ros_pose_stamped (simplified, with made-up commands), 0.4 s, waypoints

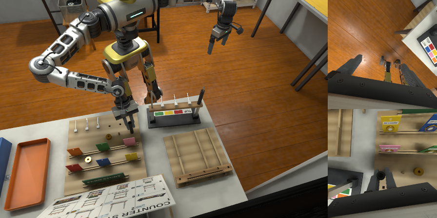R 444 -324 86, 41 -11 -91, -26 -97 0, 17. L 444 278 253, 0 0 -100, 0 -100 0, 110. Base. Camera 872 -522 898, -40 40 -83, 67 74 3
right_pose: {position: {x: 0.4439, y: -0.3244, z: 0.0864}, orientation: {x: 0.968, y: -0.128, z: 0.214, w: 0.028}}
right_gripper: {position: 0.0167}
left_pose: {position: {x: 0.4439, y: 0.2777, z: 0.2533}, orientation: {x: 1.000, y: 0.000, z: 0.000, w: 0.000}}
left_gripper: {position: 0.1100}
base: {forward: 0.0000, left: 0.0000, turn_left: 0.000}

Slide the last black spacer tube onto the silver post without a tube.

right_pose: {position: {x: 0.4439, y: -0.3244, z: 0.1014}, orientation: {x: 0.968, y: -0.127, z: 0.214, w: 0.028}}
right_gripper: {position: 0.0000}
left_pose: {position: {x: 0.4447, y: 0.2772, z: 0.2528}, orientation: {x: 1.000, y: 0.000, z: 0.000, w: 0.000}}
base: {forward: 0.0005, left: 0.0001, turn_left: 0.000}
